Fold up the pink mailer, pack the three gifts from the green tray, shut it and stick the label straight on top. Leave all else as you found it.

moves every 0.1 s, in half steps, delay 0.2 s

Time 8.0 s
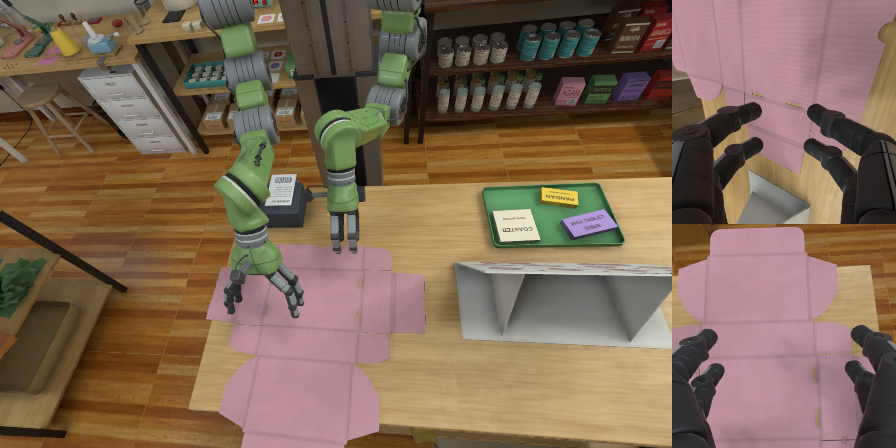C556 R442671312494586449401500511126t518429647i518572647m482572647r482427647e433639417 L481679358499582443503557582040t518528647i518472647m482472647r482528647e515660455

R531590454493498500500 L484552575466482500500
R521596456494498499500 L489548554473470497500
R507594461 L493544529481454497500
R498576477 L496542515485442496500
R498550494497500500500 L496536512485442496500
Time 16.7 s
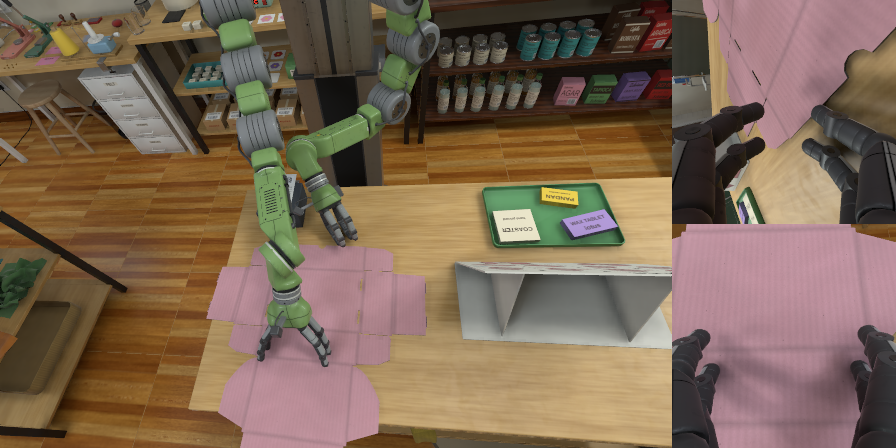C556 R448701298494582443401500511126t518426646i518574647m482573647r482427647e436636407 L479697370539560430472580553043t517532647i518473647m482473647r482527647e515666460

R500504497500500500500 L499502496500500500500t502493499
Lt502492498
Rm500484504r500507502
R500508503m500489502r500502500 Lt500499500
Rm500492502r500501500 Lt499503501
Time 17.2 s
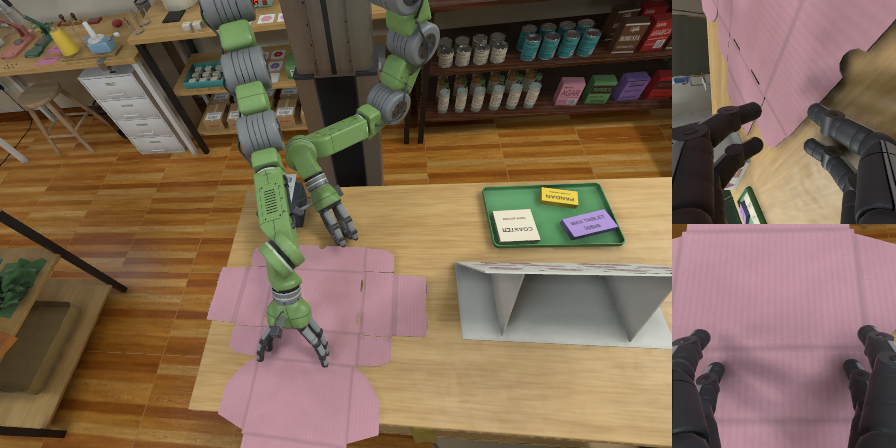C556 R448701297493582443401500511126t518426646i518574647m482566650r482432649e436636407 L479698369539561430472580554037t519525646i518472647m482472647r482528647e514666460

R501508504500500497500m500494501r500500499 L503498508
R500508503503502498500m500496501r500498499 L505496514
R498514501m500498500r500496499 L505496518497502500500
R500526503m500499500r500495498 L505496521496502501500t500501500
R499538506499500496500m500501499r500495498 L504498517
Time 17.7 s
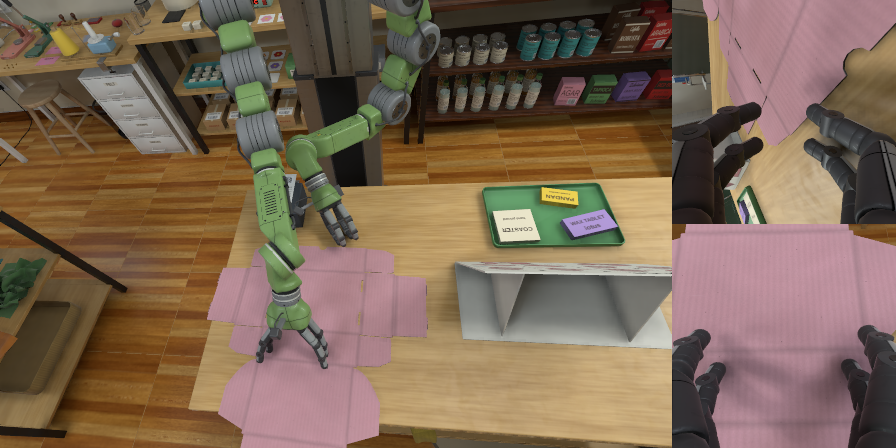C556 R448701297493583444401499512126t518426646i518574647m482565650r482431648e437634406 L480697371538560430472580553040t519527647i518472647m482472647r482528647e516666462

R497548509498498494500m500501500r500495499
R495554513498498494500m500501500r500496499 L499502498
R492554513m500500501
R489554512m500500501
Rm500501500
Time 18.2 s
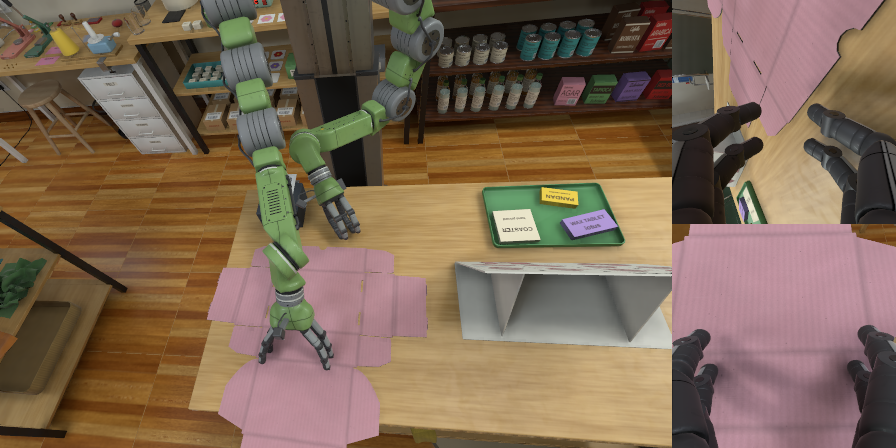C556 R449701296493580441401499511126t518426646i518574647m482571647r482425647e437634406 L481696374538559429472581552040t519528647i518472647m482472647r482528647e518666463

L497502495
Rm500502500
Rm500502500
Rm500503500 L494502492
L492504491
Rm500504499
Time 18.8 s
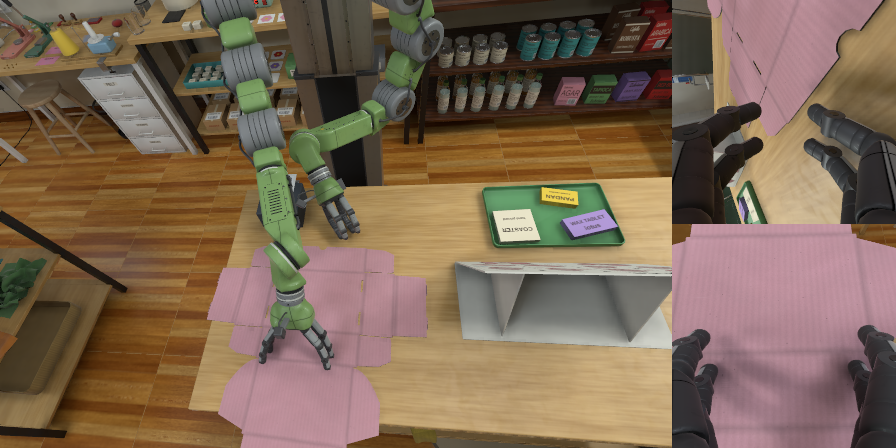C556 R449701296493580441401499511126t518426646i518574647m482571648r482425646e437634406 L480696373538559429472581552040t519528647i518472647m482472647r482528647e518666463

hold
Rm500504498r500499500
Rm500505498r500499500
Rr500500499 L497504492
Rm500505498r500501500 L495510489
Rm500505498 L494518487499500498500
Rm500505498 L494520485
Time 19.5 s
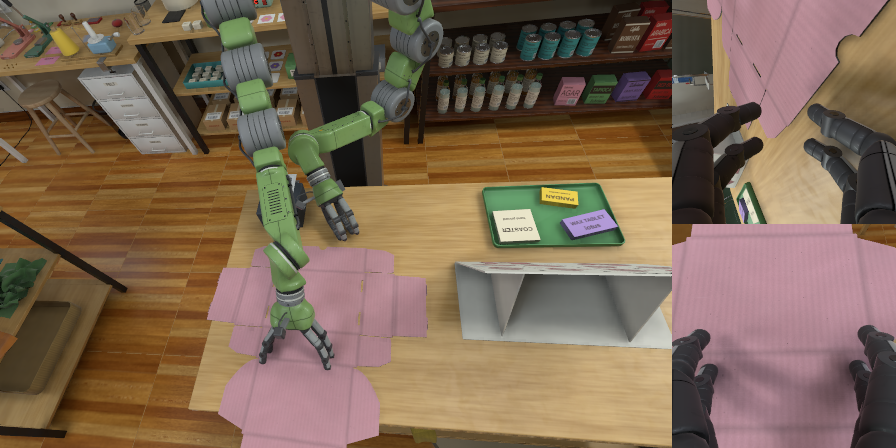C556 R449701296493580441401499511126t518426646i518574647m482573647r482425646e437634406 L480697373538559429472581552040t519528647i518472647m482472647r482528647e517666462

Rm500505498 L494518485
Rm500505498 L494512485502500499500
L496510483r500505501
Rm500505498r500501501 L497508482r500507501
L496508483r500508502
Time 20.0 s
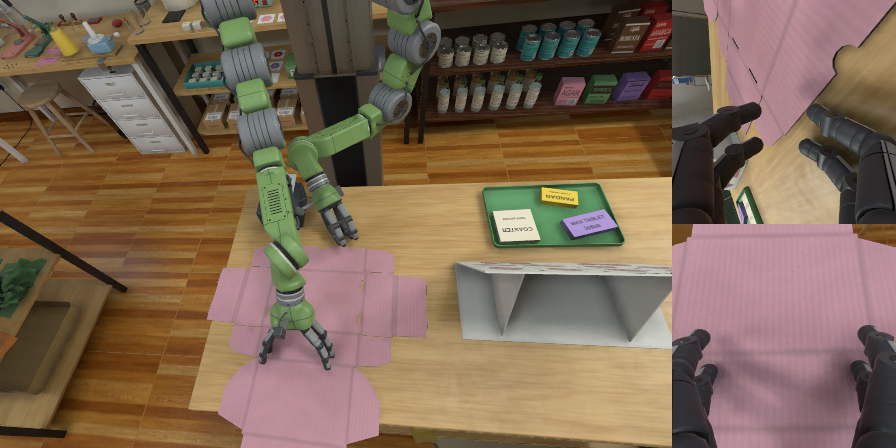C556 R449701296493580441401500511126t518426646i518574647m482574647r482425646e437634406 L479700370539559429473581552040t519527646i518472647m482472647r482523646e515666461

L496508483r500509502
L496508481r500510502
L498504480498498501500
R488552514507500495500r500502501 L498500480500500503500r500509501
L498496480500504507500
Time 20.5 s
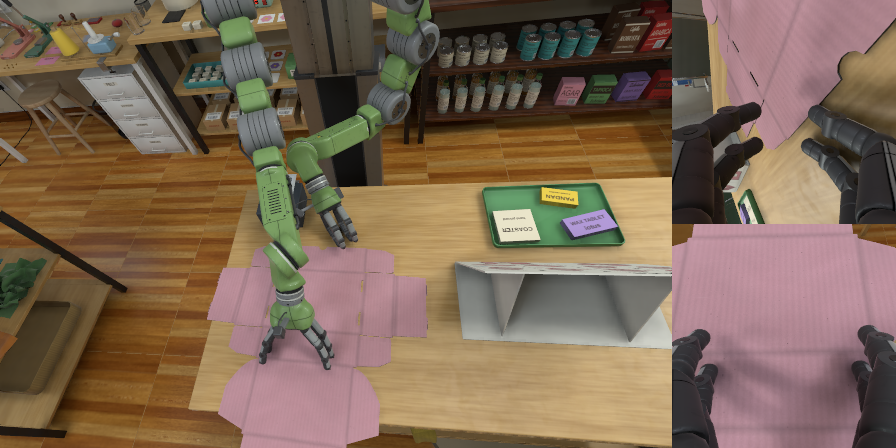C556 R449701296493580440401500511126t518426646i518574647m482575646r482425647e437634406 L479699369538560429473580553042t517530646i518472647m482472647r482527647e514666460

R488552514 L499494481496508512500t502496500r500506500
L499494481495516521500
Rm500503499 L501492480496522525500t502492500r500501500
L501492480497526527500t503490499r500499500
Rm500500501r500503501 L501494480497526527500t503489499r500496500
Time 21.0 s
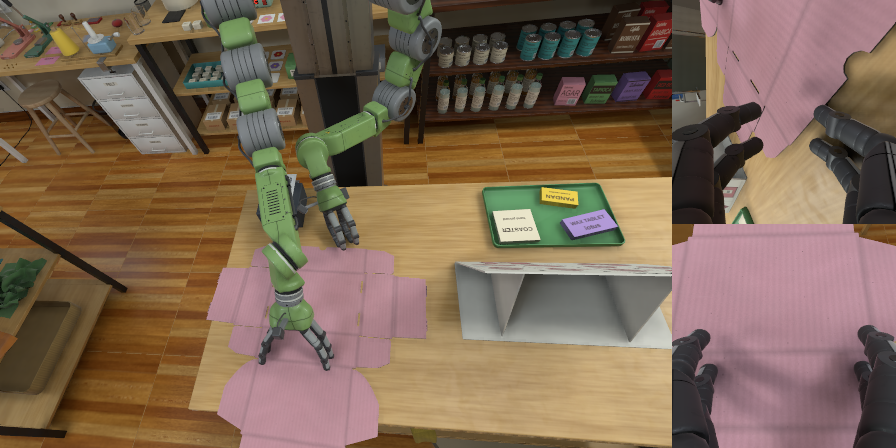C556 R449701296494580440401501511126t518426646i518574647m482577645r482425647e437634406 L479698367521565427470576558046t517534648i518472647m482472647r482534647e521666465

L501494480497526527500t503488498r500495499
Rm500498501 L500496478496528525500t502488498r500495499
Rr500503501 L498498480496528525500t501489498
Rm500497501 L501502487500528524500t499502500
Rm500496501r500504501 L501500487502530523500t498505501
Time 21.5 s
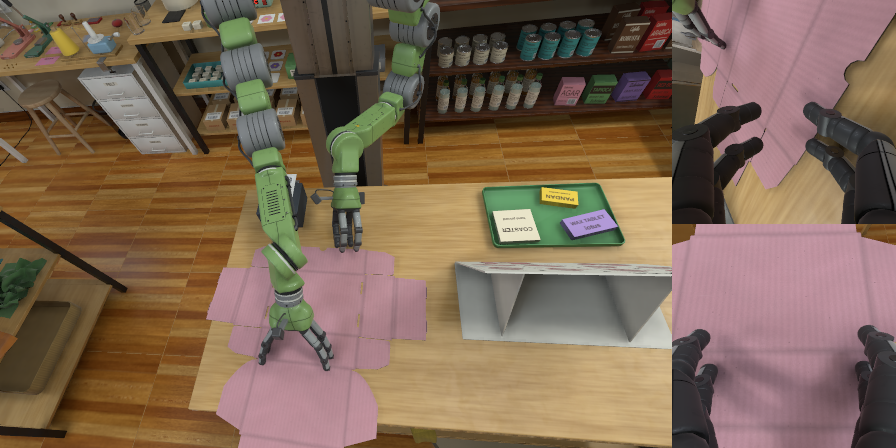C556 R449702296494580441401501511126t518426646i518574647m482577645r482425646e437634406 L479697363483565426470568566034t520522646i518472647m482472647r482529646e527665475

L501502487502530520500t499506501
Rm500495502 L500504486501532519500
Rr500505502 L497504485501532516500
Rm500494503 L494502487501534512500
Rm500493503r500506502 L492500491501538509500
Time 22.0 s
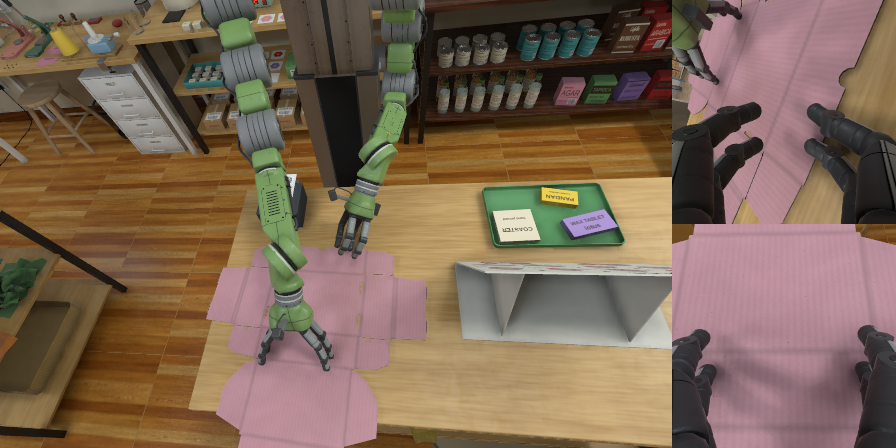C556 R449702296494580441401500511126t518426646i518574647m482577645r482424646e437634406 L479697361453560436479563575040t519528647i518472647m482472647r482528646e523666476

Rm500492503r500506503 L492502491502538506500
L492502489502538503500
Rm500491504r500507503 L492502489502538503500
Rm500491504 L493500490501534504500
Rm500490504r500508503 L495502493500520503500
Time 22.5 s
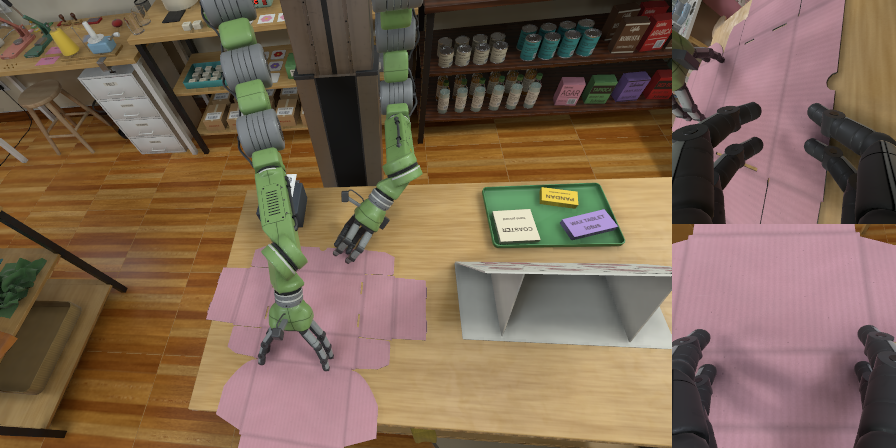C556 R448702296493580441401500511126t518426646i518574647m482577645r482424646e437634406 L477697360433558455500562579040t519528647i518472647m482472647r482528646e520667464

hold
Rm500489504r500508503 L496502498
Rm500488504r500509503
hold
Rm500487505
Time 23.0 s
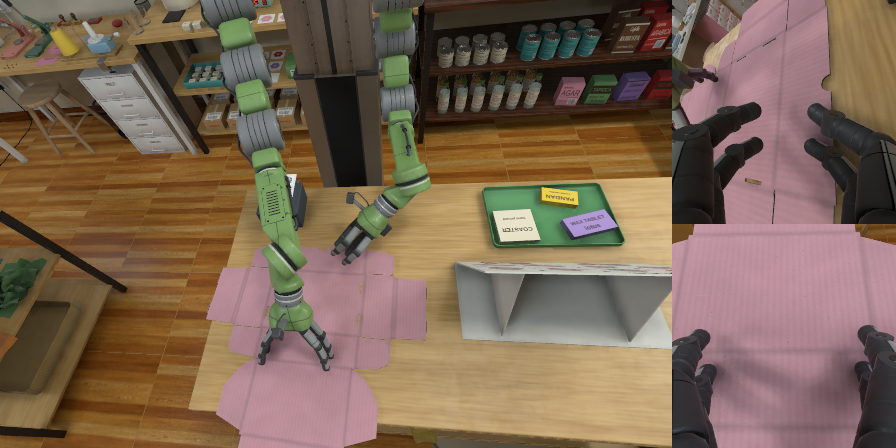C556 R449702296493580441401500511126t518426646i518574647m482577645r482424646e437634406 L477697359428557461506562578040t519528647i518472647m482472647r482528646e520667460

Rr500510504 L499502498
Rm500486505 L500502500
Rm500485505r500511504
Rr500511504
hold
Rm500484506r500512504 L498500497t500501500i500499500m500499500r500501500
R493544517 L497482500t500506500i500494500m500493500r500506500
R493536517m500483506r500513504 L498456504t500512500i500488500m500488500r500512500
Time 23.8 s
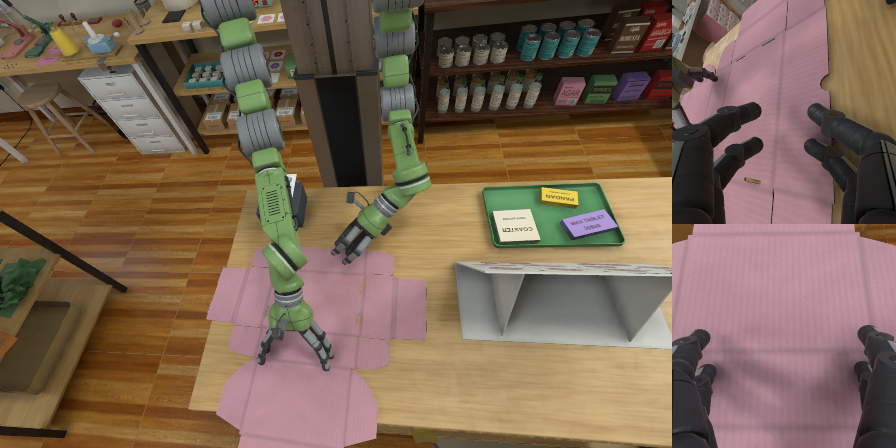C556 R448702296493580441401500511126t518426646i518574647m482577645r482424646e437634406 L477697360428557461506562578041t519528647i518472647m482472647r482528646e520667460

R493534517m500483506 L503446500508486504500t500516500i500484500m500483500r500516500
Rm500483505 L509454496516466509500t500518500i500482500m500482500r500518500
Rm500483505r500513504 L515466487523444516500t500518500i500481500m500481500r500519500
Rm500483505 L521476481528428519500t500518500i500481500m500481500r500519500
Rm500483505 L523480477532420522500t500515500i500481500m500481500r500519500
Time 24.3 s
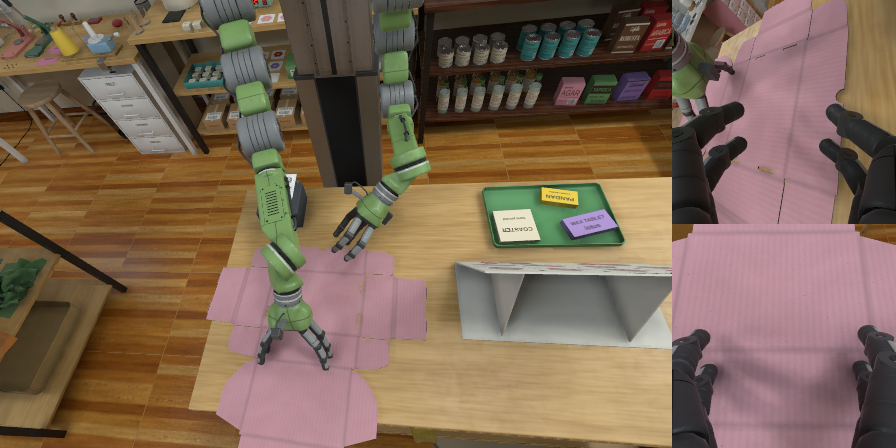C556 R448701296494581441401500511126t518426646i518574647m482575646r482426646e436636407 L480685358437558448477550583090t519554647i518448647m482448647r482552647e520665465

Rr500512504 L523482477533418523500t500515500i500482499m500482499r500518499
Rm500483505 L522482475533418523500t499512499i500487499r500513499
L522482475532418522500r500507500
Rr500512505 L523480474532416522500i500498500m500498500
L524480471532418522500e486484441
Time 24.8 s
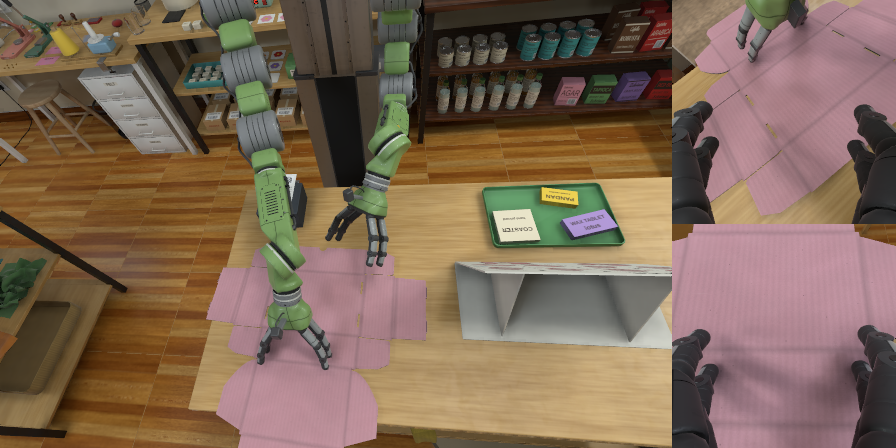C556 R448701296494581441401500510126t518426646i518574647m482574647r482426646e436636407 L487680351471567432416517552126t518573646i518426646m482426646r482575646e521661466

Rm500483505 L519480450529434517500
Rm500483505r500512504 L514480422521458510500
L511480397517478503500
L511478383513492501500
Rr500512503 L509478377512498499500
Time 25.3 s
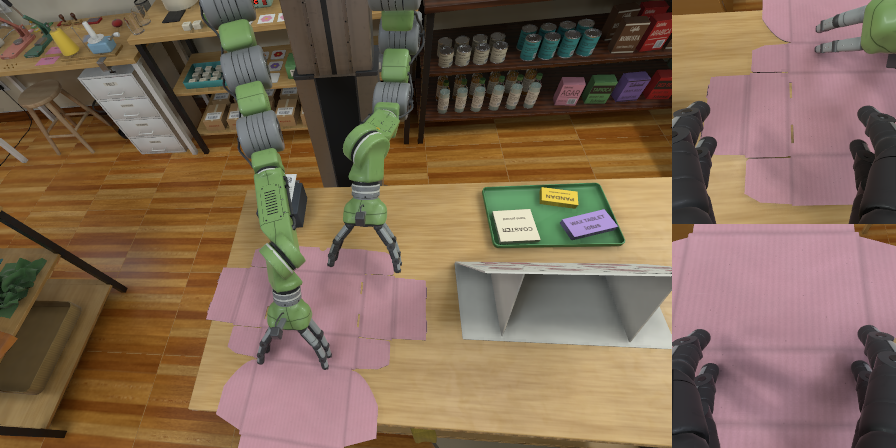C556 R448701296494581441401500510126t518426646i518574647m482574647r482426647e436636407 L492676335492578439401501514126t518574646i518426646m482426646r482574647e515654443

L509480377509500499500
L506484411506502498500
L501492463503502500500
L498500494
Rm500482505
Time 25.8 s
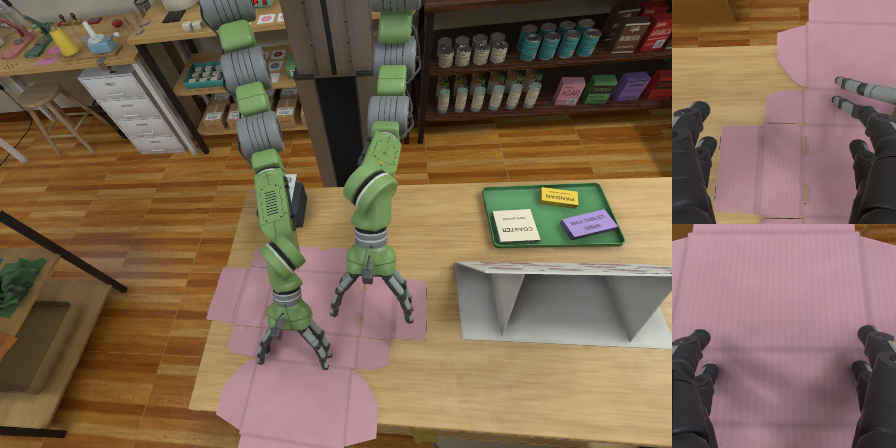C556 R448701296494581441401500510126t518426646i518574647m482574646r482426647e436636407 L494672311493583445401500513126t518574646i518426646m482426646r482574647e512642418

hold
B500495501
Rr500511504 B500482504
B500467508
B500454511
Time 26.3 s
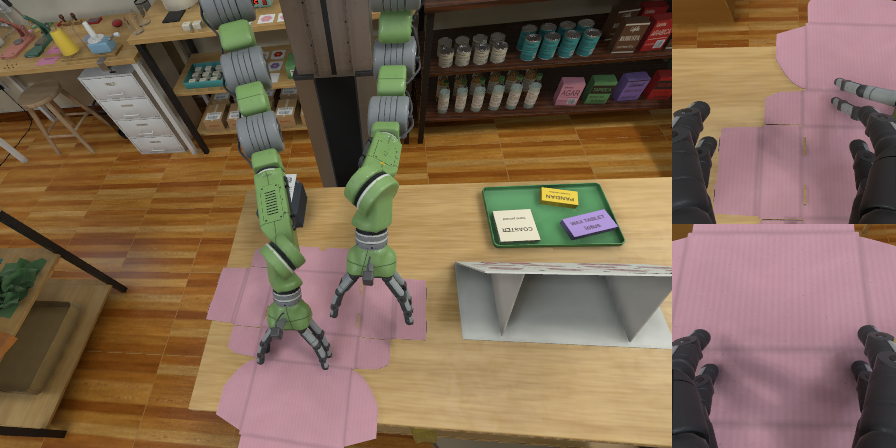C556 R448701296494581441401500510126t518426646i518574647m482573647r482426646e434636407 L494672311492583445401500513126t518574646i518426646m482426646r482574647e509642418

R476538512m500490503 B499448511
Rm500502501r500504501 B499448511
Rm500513499r500495498 B500455510
Rm500524497r500491497 B501467507
Rm500533494r500491497 B500482504
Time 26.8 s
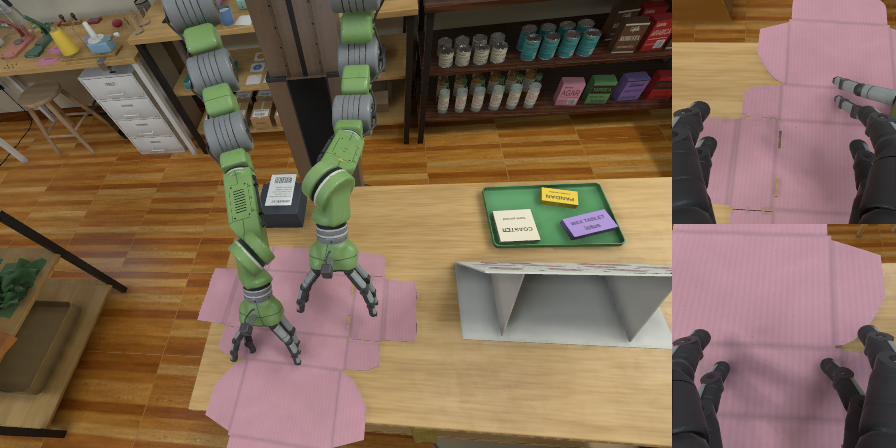C556 R429700299496580441400500507126t518426646i518574647m482542652r482435650e413635408 L473671315496583444400501509126t518574646i518426646m482426646r482574647e487642422

Rm500538492r500494498
Rm500539489
Rm500531488
Rm500510495
Rm500498500
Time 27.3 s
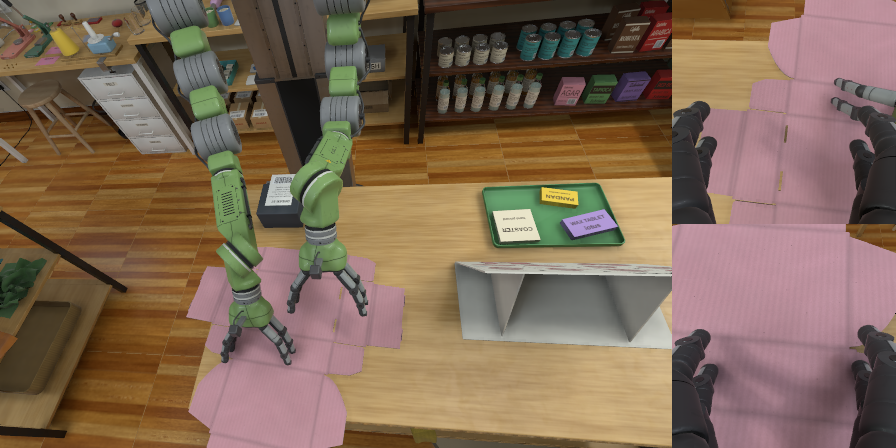C556 R426702299498581441400502506126t518426646i518574647m482583643r482425646e408636408 L472672315495583444400500508126t518574646i518426646m482426646r482574647e483642423

Rm500493503
Rm500491504
Rm500489504r500503501
Rm500487505
Rm500485506
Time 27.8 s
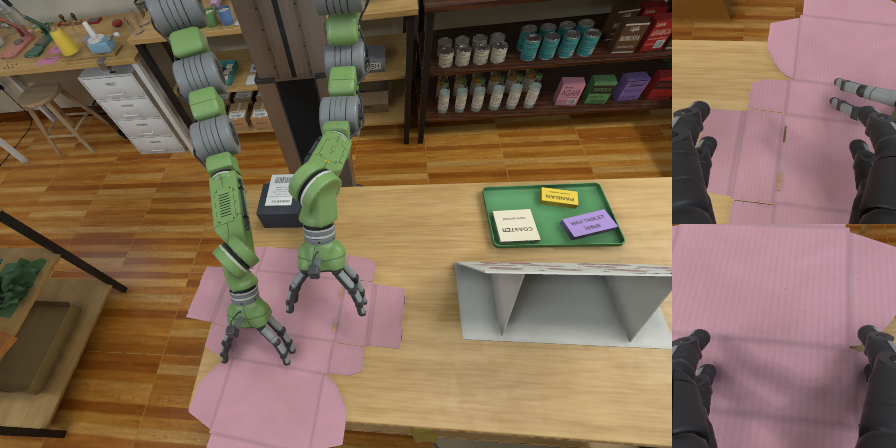C556 R426702299498581441400502506126t518426646i518574647m482584642r482424646e408636408 L471672315495583444400500508126t518574646i518426646m482426646r482574647e483642423

R500500500500500500500m500483507r500505502 Lt500501500
R500500500m500481508 Lt500506498i500495498m500495498r500505498
Rm500481508r500506503 Lt500515492i500485492m500485492r500515492
Rm500484506r500501500 Lt500522485i500477486m500477486r500523486
Rm500484506r500501500 Lt500521483i500477484m500477484r500523484
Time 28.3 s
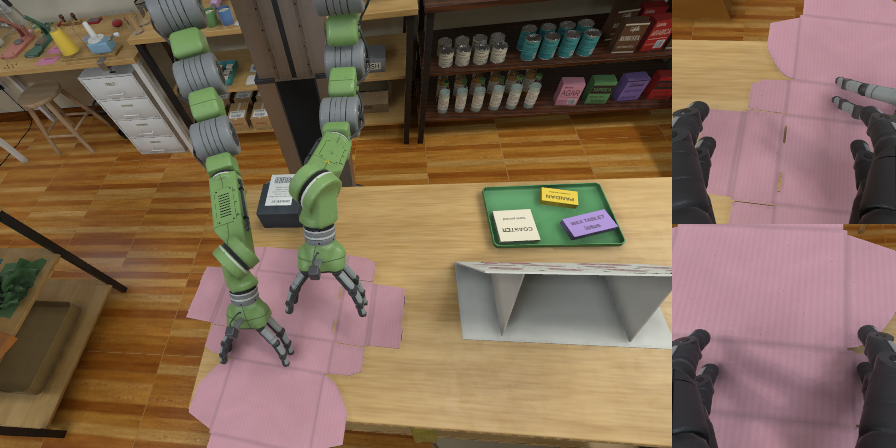C556 R425701298497581442400501507126t518426646i518574647m482577645r482426647e408636408 L471672315495583444400500508126t518580644i518421644m482421644r482579645e483642423

Rm500485505 Li500484488m500484488
Rm500485505r500499500 Lr500508493
hold
hold
R501470504t500504500i500497500m500490502r500503500
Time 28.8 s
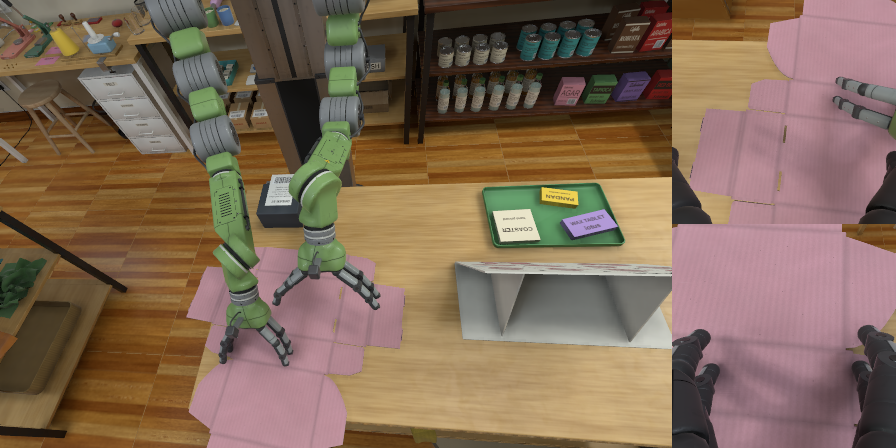C556 R425701298497581441400500507126t518426646i518574647m482574646r482426647e408636408 L471672315496583444400500508126t518600627i518398629m482398629r482602629e483642423

R497436509498496497500t500509500i500491500m500489501r500509500
R472432527492480506500t500512500i500488500m500493498r500511500
R445452550486464515500t500510500i500489500m500494498r500511500
R423464571479450522500t500508500i500489500m500492499r500510500
R411466579474440525500t500505500i500489499m500490499r500510499
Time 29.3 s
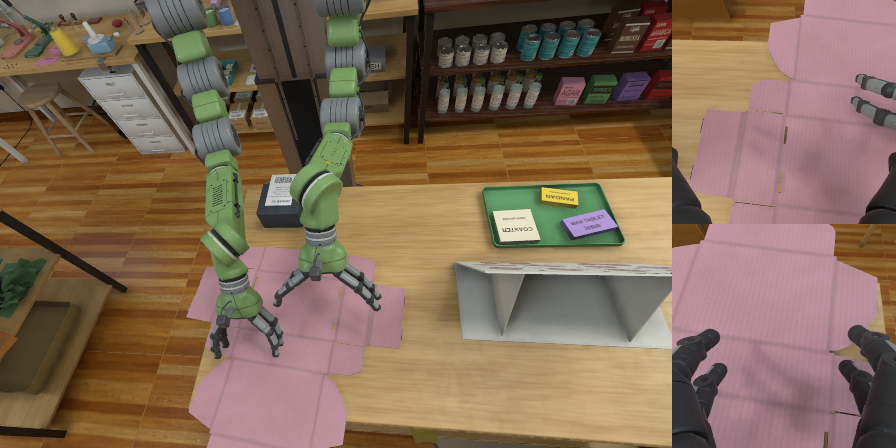C556 R419689305503577436401494489105t518440647i518561647m482559647r482439647e403645419 L472672315495583444400500508126t518600627i518398629m482398629r482602628e483642423

R405470583472434529500t500505500i500489500m500489500r500510500
R403472582473432531500t500506500i500489500m500488500r500511500 L498500501
R418480579472434529500t500507500i500488500m500488500r500512500 L480516514513502498500
R440488571471436528500t500508500i500488500m500488500r500511500 L451538531531506495500
R457500564469436526500t500508500i500488500m500488500r500512500 L429552542543506495500
